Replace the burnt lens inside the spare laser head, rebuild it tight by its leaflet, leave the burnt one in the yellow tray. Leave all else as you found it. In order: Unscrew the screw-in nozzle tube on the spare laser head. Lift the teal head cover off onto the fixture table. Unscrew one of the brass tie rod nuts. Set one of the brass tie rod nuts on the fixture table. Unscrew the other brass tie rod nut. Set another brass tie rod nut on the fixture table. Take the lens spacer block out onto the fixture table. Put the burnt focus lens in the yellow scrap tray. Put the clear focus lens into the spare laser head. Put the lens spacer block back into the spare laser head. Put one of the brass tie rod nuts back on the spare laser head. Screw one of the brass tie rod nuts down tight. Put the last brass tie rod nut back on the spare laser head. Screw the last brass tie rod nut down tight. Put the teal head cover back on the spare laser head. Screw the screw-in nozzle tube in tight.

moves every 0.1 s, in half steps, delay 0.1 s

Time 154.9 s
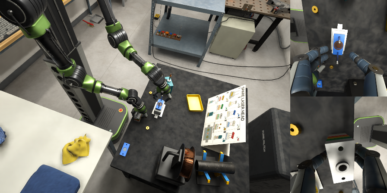C556 R496757377490599503407490535033t500476644i512526646m488526646e408661388 L535729396500600501594500466052t500536646i512466646m488466647e461652461

R500496500 L498570500
L496552501
L496528501
hold
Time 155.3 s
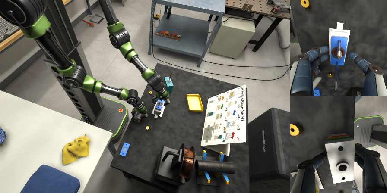C556 R496757377490599503407489535033t500476644i512526646m488526646e408661387 L535742396500600501594501465052t500536646i512466646m488466647e464649458

hold
hold
R500500502
R500506502
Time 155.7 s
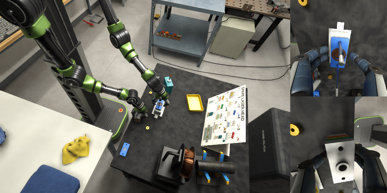C556 R496757377490599503407489535033t500476644i512526646m488526646e408661387 L535742396500600500594500465052t500536646i512466646m488466647e464649458

R500508502500502498500
R500510502
R500510502
R499508504
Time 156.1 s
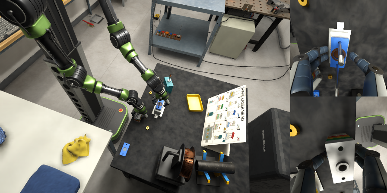C556 R497759377491600504407490536033t500476644i512526646m488526646e409661387 L535742396500600500594500465052t500536646i512466646m488466647e464649458

hold
R498500502
Rt500532485i500471489m500471489
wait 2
L500498502t500495500i500504501m500505500
L502498502500498500500
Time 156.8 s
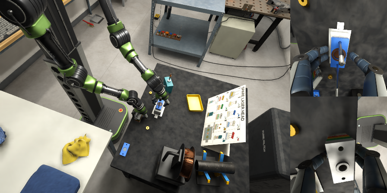C556 R497760377491600503407490536033t500476644i512526646m488526646e410661387 L535742396500600500594500465052t500536646i512466646m488466647e464649458

Lt500495500i500505500m500505500
Lt500495500i500505500m500505500
Lt500495500i500506500m500505500
L498498500t500495500i500505500m500502500
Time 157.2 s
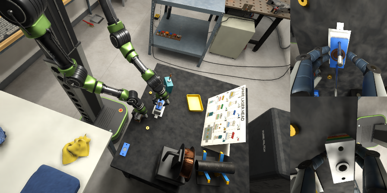C556 R497760377491600503407491536033t500476644i512526646m488526646e410661387 L535742396500600500594500466042t500530646i512471647m488471647e464649458

Lt500494500i500501500m500499500
Lt500492497i500506498m500507498
R498502502t500517495i500485496m500485496 L498494502t500485494i500513496m500514496
R498500502t500499500i500499500m500499500 L498486502t500479492i500519494m500520494
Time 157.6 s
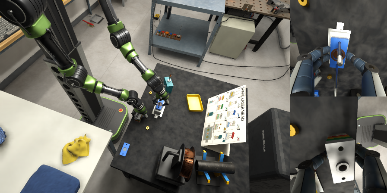C556 R497760377491600503407491536034t500476644i512526646m488527646e410661387 L535742396500600500594500466035t500525645i512473647m488473647e464649458

Rt500498500i500501500m500501500 L498468502t500480493
R498498502t500497500i500502500m500502500 L498446502
R498482502t500497500i500503500m500503500 L498426500m500518495
R498456502t500492501i500506500m500506500 L498416502
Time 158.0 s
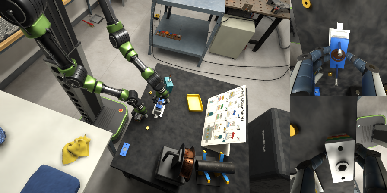C556 R497760377491600504407490536039t500473644i512529647m488529647e409661387 L535737396500600500594500466034t500525645i512474646m488474646e463650459

R498430502t500492501 L498410500
R500414502 L498410502
R497408494500502500500 L498410502
R496408483500508500500 L498412502
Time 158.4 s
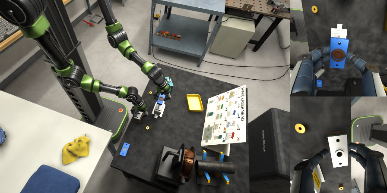C556 R497747377491600504407491536052t500465645i512534647m488534647e403662388 L535720396500600500594500466034t500525645i512474646m488474646e459653464

R492410458498518500500 L500428502
R489414434496532497500 L500456500
R486416411494542497500
R482416397494550497500 L498494500
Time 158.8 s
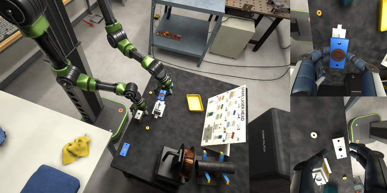C556 R495732367493600503414492550053t500465645i512534647m488534647e399662388 L535711396500600500594500466034t500525645i512474646m488474646e459653464

R483414391494552497500
R481414388495554495500 L498496502
R483414389493552495500
R481414388495552495500
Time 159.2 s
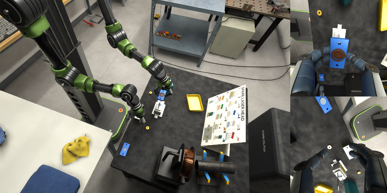C556 R493719351496600503430495571053t500465645i512534647m488534647e399662387 L535711396500600500594500466034t500525645i512474646m488474646e459653464

R481414388494554497500
R481414388494554497500
R487428409496544497500
R492454444496526497500
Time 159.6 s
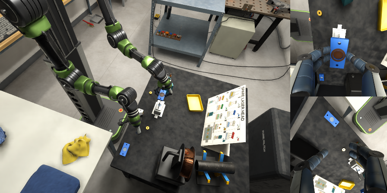C556 R490704330500600501458499591053t500465645i512534647m488534647e406661383 L535711396500600500594500466034t500525645i512474646m488474646e459653464

R495480477498512500500
hold
hold
hold
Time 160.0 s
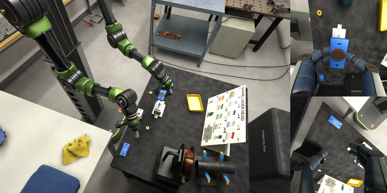C556 R489701327500600500463500593053t500465645i512534647m488534647e407661382 L535711396500600500594500466034t500525645i512474646m488474646e458653464

hold
hold
L500498500
L500500500
hold
